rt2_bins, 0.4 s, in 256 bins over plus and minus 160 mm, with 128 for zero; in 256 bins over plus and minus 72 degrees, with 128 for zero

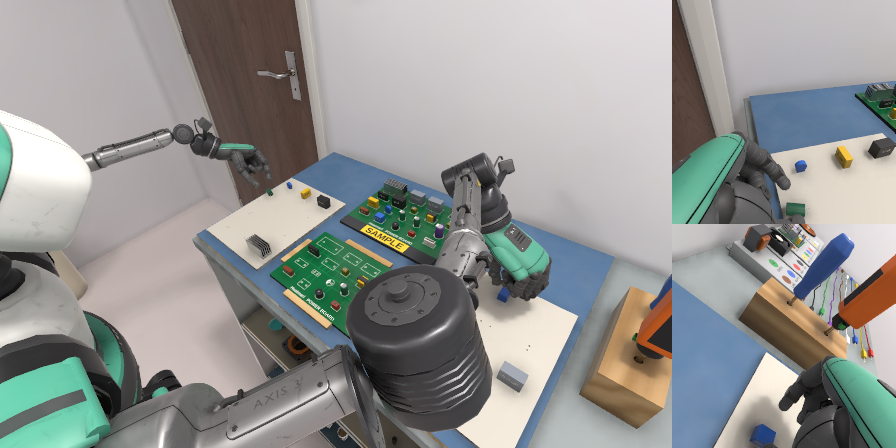R 667 -353 61, 0 0 -100, -1 -100 0, 21, tips 15 21 124, 15 71 125, 7 44 74, -10 40 66, -21 39 59. L 607 300 69, 2 -61 -79, -100 -4 1, 15, tips 15 -26 125, 16 -68 126, 7 -43 74, -10 -40 66, -22 -39 60. Base. Camera 216 -425 551, 51 57 -64, 69 -72 -10

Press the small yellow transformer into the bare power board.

0 128 128 128 128 128 128 198 128 128 128 128 128 128 128 128 128 128 128 128 128 128 128 133 130 123 97 128 101 216 128 128 128 128 128 128 128 128 128 128 128 128 128 128 128 128 128 128
